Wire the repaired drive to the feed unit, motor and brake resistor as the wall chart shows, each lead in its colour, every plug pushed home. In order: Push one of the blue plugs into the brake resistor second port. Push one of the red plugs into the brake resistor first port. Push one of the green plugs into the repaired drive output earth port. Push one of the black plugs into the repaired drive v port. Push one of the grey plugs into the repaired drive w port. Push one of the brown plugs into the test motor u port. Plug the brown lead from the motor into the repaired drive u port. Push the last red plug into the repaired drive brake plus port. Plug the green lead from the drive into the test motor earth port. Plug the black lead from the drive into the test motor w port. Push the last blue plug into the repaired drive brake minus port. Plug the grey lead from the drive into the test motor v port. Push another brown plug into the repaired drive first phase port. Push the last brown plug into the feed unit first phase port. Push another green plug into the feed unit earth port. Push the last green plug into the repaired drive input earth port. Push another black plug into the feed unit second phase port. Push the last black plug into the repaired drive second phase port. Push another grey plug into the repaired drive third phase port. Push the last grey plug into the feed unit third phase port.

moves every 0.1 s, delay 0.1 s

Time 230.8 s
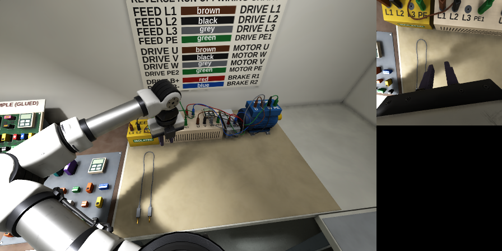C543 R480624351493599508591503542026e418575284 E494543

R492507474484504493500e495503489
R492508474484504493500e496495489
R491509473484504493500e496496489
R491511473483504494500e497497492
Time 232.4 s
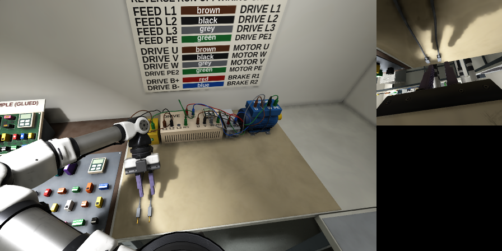C543 R467643312515571431598500522026e417570279 E494543

hold
R501504497500502501500
R503509491500505500500
R504513486500507500500
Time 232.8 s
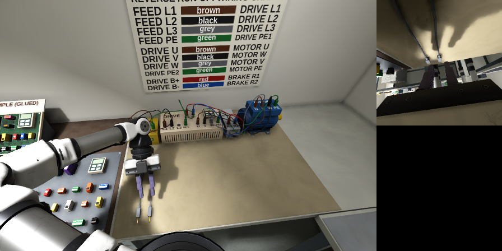C543 R468645310512571431598500518026e417571279 E494543

R504515484500506500500
R503515484500504500500
R502515485
R501510488
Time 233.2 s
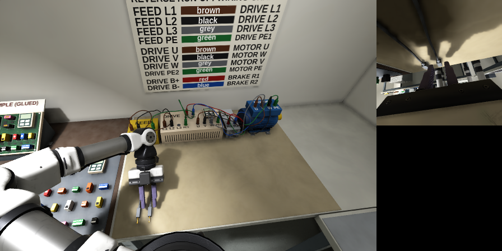C543 R469651304508571430599501512026e416574278 E494543

R501505494
hold
hold
R500500501500500500474
hold
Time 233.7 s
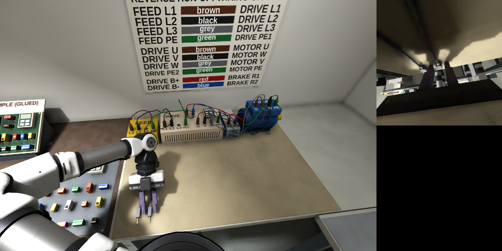C543 R469653302508571430599501512026e416574277 E494543

hold
hold
hold
hold
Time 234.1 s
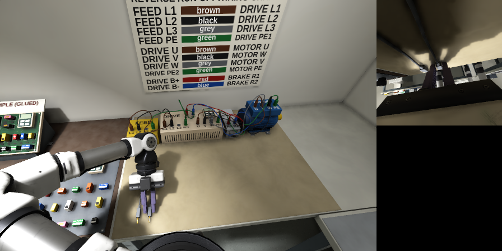C543 R469653302508571430599501512011e416574277 E494543

hold
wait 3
R501486504505499501500
R502473509510498502500
R504465515513498503500
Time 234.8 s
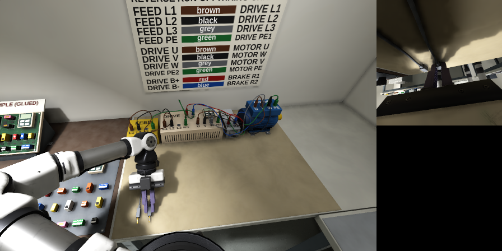C543 R470649303508575434599501513011e415569274 E494543

R505463521515498504500
R506467527516498504500
R508473530517498504500e505476497
R509479533517498504500e506480502
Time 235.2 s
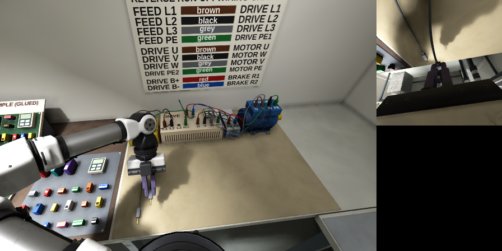C543 R472634313504588453599504516011e417558272 E494543

R509484536517497504500e506485505
R509487538517497503500e506489507
R509487538517498503500e504498509
R510487538517498504500e501508511
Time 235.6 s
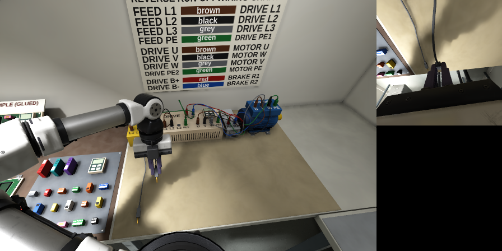C543 R476627329500597477598505521011e419554275 E494543

R510488538517498504500e503504512
R510488538517498504500e506495512
R509487538517497504500
R509486538518497504500e507497513
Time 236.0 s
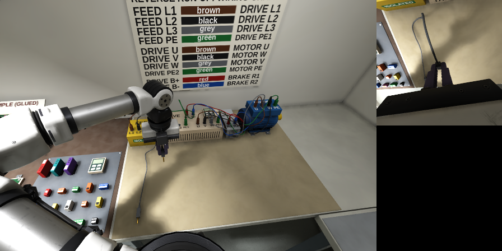C543 R480622345494600501597505525011e422553280 E494543

R509487538518498504500e504508515
R509487538517498504500e506507517
R510487538517498504500
R510487538517498504500
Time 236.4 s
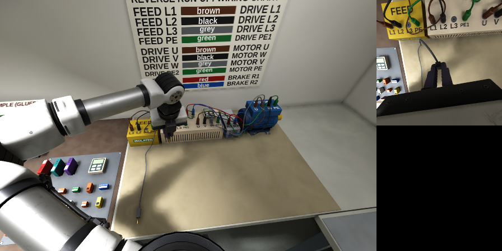C543 R484616362488596526595504530011e425554287 E494543

R509487538517498504500
R509487538517498504500
R509488538518498504500
R509494537518498504500
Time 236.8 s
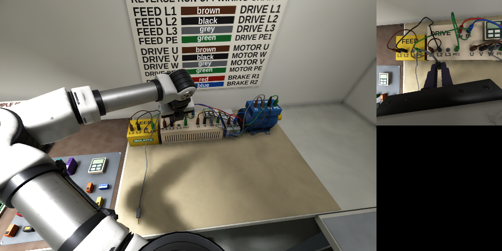C543 R488610379481585549594502534011e430552294 E494543

R508503533516498504500
R504519522512498503500
R501532510508499502500
R500533503504500501500
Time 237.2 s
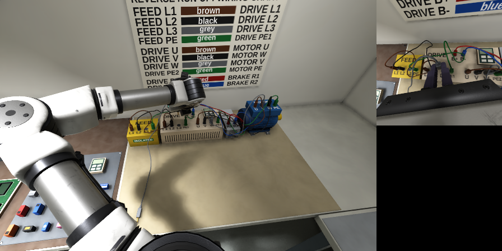C543 R490614391475572565593499537011e433556301 E494543

R500527500
R500516499
hold
hold
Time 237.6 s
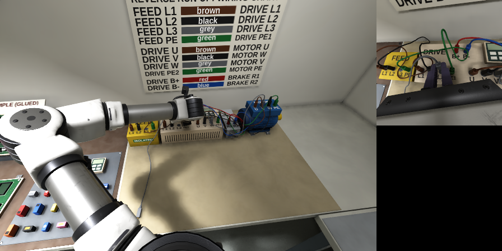C543 R490624391475571566593499537011e433560303 E494543

R499500500
hold
hold
hold
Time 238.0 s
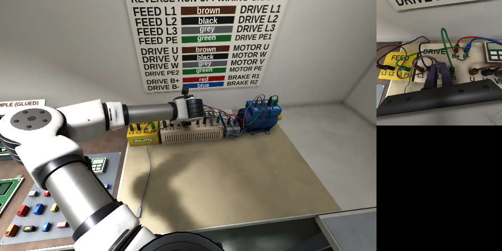C543 R490624391475571566593499537011e433560303 E494543

hold
R500504499500500501500
R501508498
R501507498
R500504499
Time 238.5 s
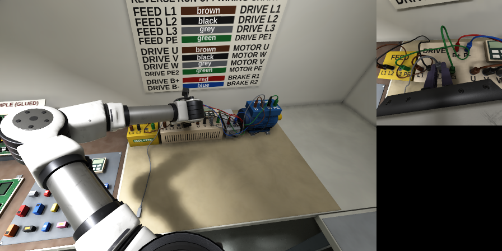C543 R490626390474570566593500537011e433561303 E494543

R500504499
R500505500
R500506500
R500507500
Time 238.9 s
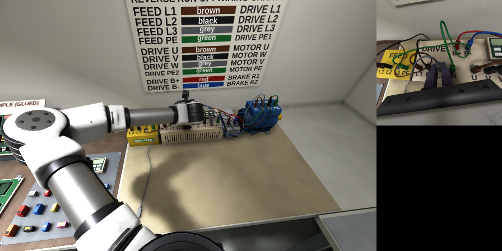C543 R490628390474570566593500537011e433562304 E494543

hold
hold
hold
R500506501499500500500e500506502
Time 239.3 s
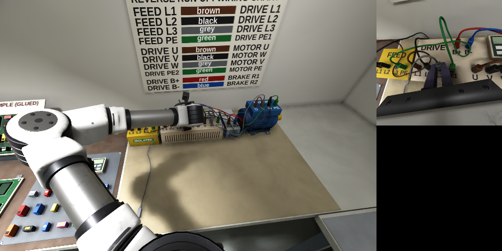C543 R490629390474570566593500537011e433563304 E494543

R500511501e500509503
R500513501499500500500e500510503
R500514502e501508503
R499513502498500499500
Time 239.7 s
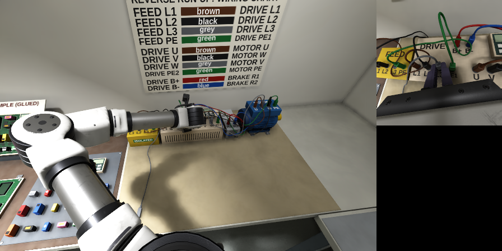C543 R490632391474570566593500537011e433565305 E494543

R499514502
hold
R499513502
R499509502
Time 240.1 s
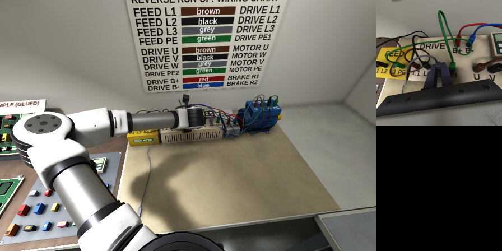C543 R490632391474570567593500537011e433565306 E494543

R500505501498500500500
R500502500499500500500
R500499500
R500498500500500500500
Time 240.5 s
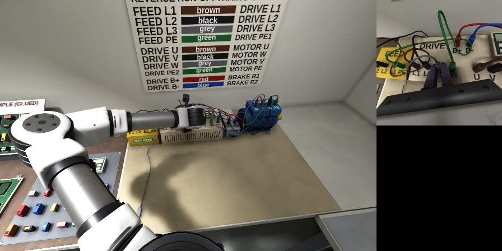C543 R490631390474570566593500537011e433564304 E494543

hold
hold
R500498500500500500510
R500498500500500500509
hold
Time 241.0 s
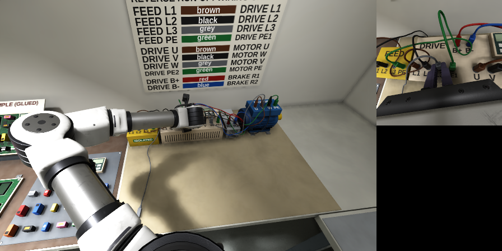C543 R490631390474571566593500537019e433564304 E494543

hold
R501499498
R504491491
R506482482
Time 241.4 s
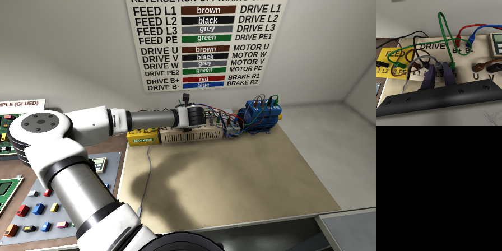C543 R491629388474571566593500537020e433563304 E494543

R506478475497501499500
R503480471493501498506
R497487470489502498500
R492494470485504497500e486493477
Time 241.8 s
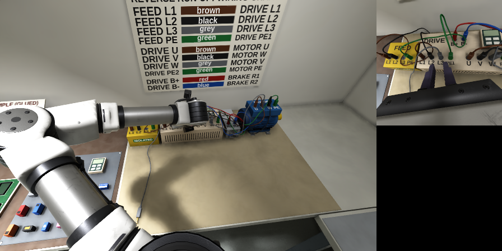C543 R492621377477577560594501535024e430556297 E494543

R488499472483504496500
R487502473483504495500
R487503474483504495500
R488503474483504496500
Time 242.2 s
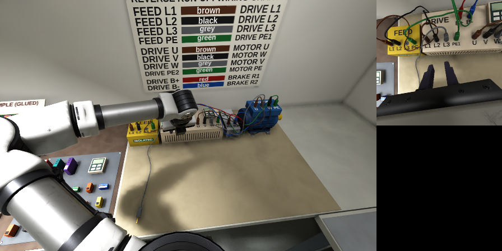C543 R487621365486590540596503528026e424555287 E494543

R488503475483504496500
R487504475483504496500
R486504474482505496500
R487504474482505496500
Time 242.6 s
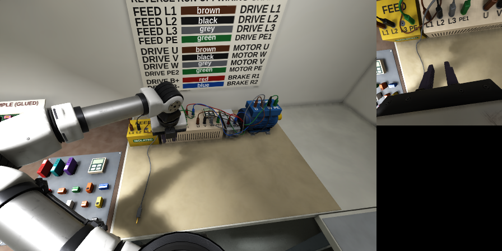C543 R482623353493598516598503521026e421557281 E494543

R487506474483504497500
R487507474483504497500
R487508474482504497500
R487509474482504497500
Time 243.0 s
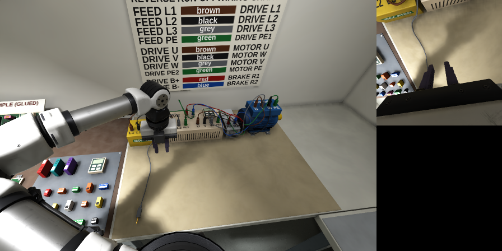C543 R476625342499600491599502514026e419559279 E494543

R487510473483504498500
R486511473483504498500
R486513473482504499500
R486515474482505499500
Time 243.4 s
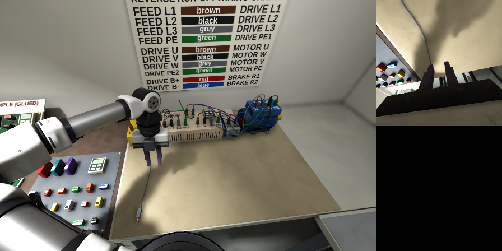C543 R470630330501594465600502507026e418563278 E494543

R487517474483505499500
R487518473483504499500e502501505
R486518473483504500500e504494507
R486517474483505500500e503500508
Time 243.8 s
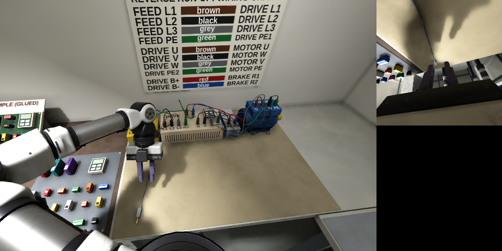C543 R465638319499582443600501500026e418565280 E494543

R489515479486504500500e501506506
R492512484490503500500e503502507
R495507491494502500500e502498504
hold
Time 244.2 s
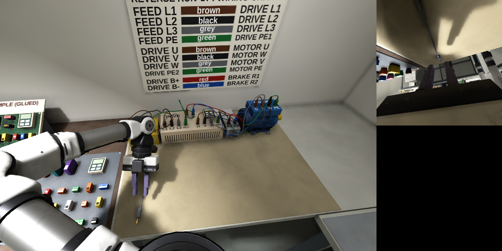C543 R461643311497571430600500495026e419566282 E494543

R500500500
hold
R500501499
R500506494500499500500
R499512487
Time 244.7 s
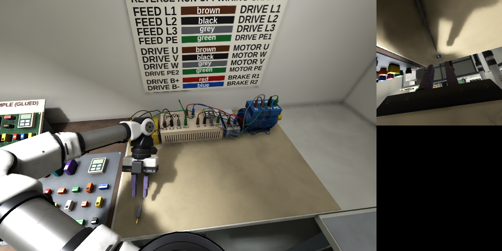C543 R461644310497571430600500496026e419566282 E494543

R499515484500498500500
R499515484
R499514485500498500500
R499513486
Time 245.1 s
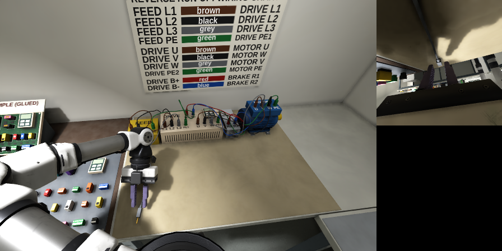C543 R460650304499571430600500498026e416569277 E494543

R499508491
hold
R500500500
R500500501500500500474
hold
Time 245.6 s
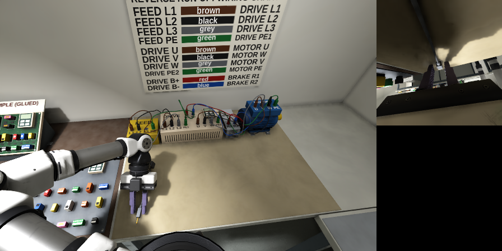C543 R460653301499571430600500499026e416570276 E494543

R500500500
hold
hold
hold
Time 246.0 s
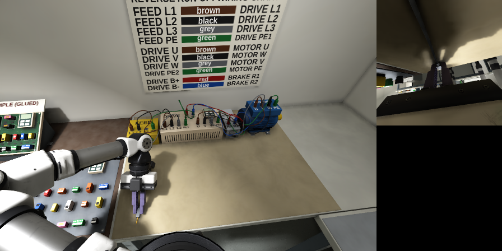C543 R460653301499571430600500499011e416570276 E494543

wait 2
R500486505505500500500
R499471510510500500500
R499460516514501499500
R498456522517501498500
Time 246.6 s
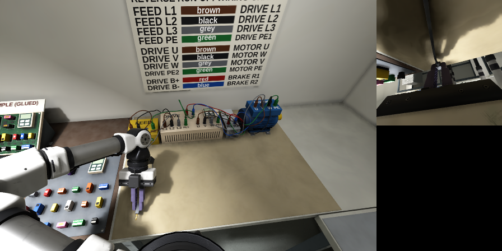C543 R460645304499578437600500499011e416562270 E494543

R497457528518501498500
R497459532518500498500e504477483
R497462537518500499500e503484489
R497464540518501499500e498503494
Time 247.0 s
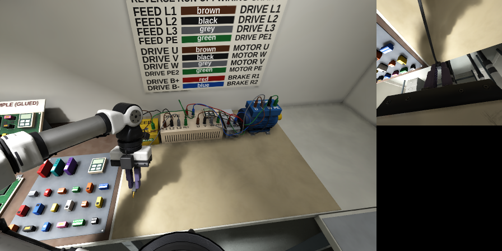C543 R459626317500592460600499497011e417552263 E494543

R497465541518501498500e497507497
R496466541518501498500e499501498
R497465541518501499500
R497465541519501499500
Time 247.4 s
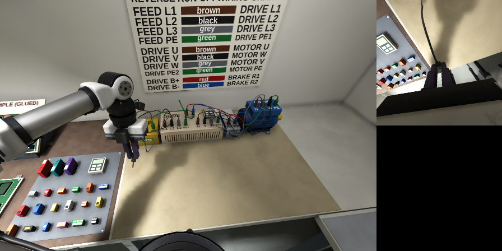C543 R457611335502599486600497495011e416553262 E494543

R497465541519501498500
R496465540519501498500
R497465541518501499500e499506507
R497465541518501499500e498513512
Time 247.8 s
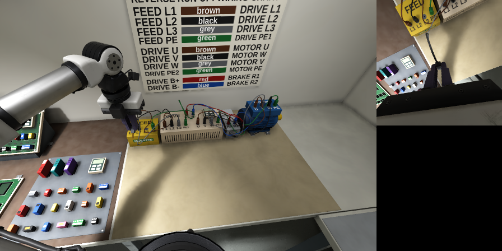C543 R456595352504599514600497493011e416554264 E494543

R497466541519500498500
R496466541519500498500
R497464541519501499500
R497465542519501499500
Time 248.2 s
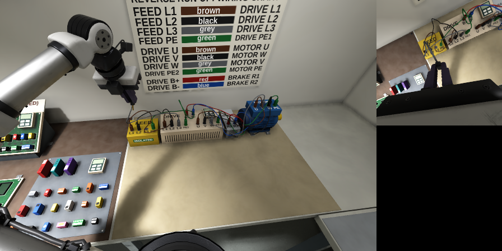C543 R454580370507592540600497491011e417556269 E494543

R496468544519501499500
R496473547518501499500
R496486550515500499500
R495502550512500499500
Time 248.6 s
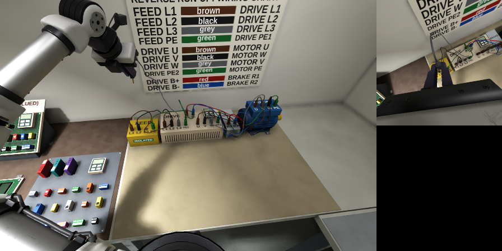C543 R453567389509578562599498488011e419558277 E494543

R496522544508500499500e504514519
R497537534505500500500e502516514
R498546519503500500500e498520506
R499551506e494526498
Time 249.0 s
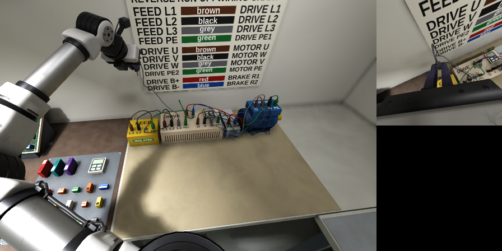C543 R451577407509571570599499488011e419565283 E494543

R500553495e491526489
R502550487e490525484
R503539473
R505528460
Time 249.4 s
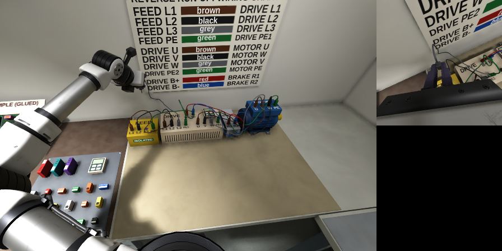C543 R451599403510570571599498488011e415576277 E494543

R505523456
R505526460
R503536477
R501543493
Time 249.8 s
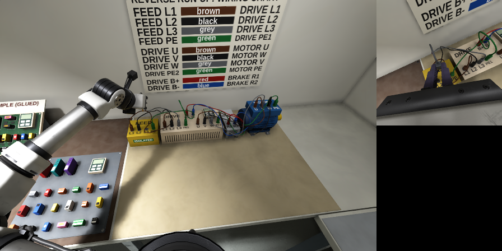C543 R453610386509570571599498488011e411582263 E494543

R500539501
R500530501
R500516500
hold
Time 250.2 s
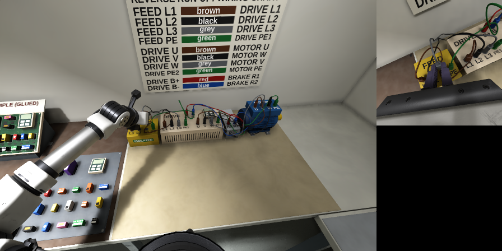C543 R453625386510570570599498488011e412589262 E494543

hold
R500500500
hold
hold
R500506499501500501500
